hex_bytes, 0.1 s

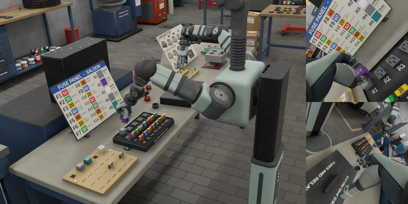R 146 724 1950, 0 100 0, -39 0 -92, 81, tips 13 -10 103, 18 89 104, 3 90 105, -11 90 102. L -195 818 1489, -1 100 1, 87 1 -50, 23, tips 13 -20 104, 19 -56 105, 5 -55 105, -9 -36 47. Base. Camera 920, -3 44 90, 100 6 0

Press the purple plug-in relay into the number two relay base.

80080080080080080000080080080080080080080080080080080080082C80288C800800800E77800800800800800800800800800800800800800800800
